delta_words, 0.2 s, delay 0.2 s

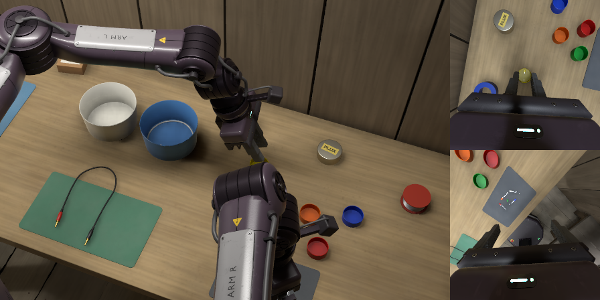R 59 988 435, 0 100 0, 40 0 -91, 110. L 59 1067 757, 39 92 -8, -22 1 -98, 25. Camera 1136, -1 82 58, 100 1 0

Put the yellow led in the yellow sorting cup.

R right 0 tipaway 0 L right 1 up 28 near 1 tipaway 0 open 59
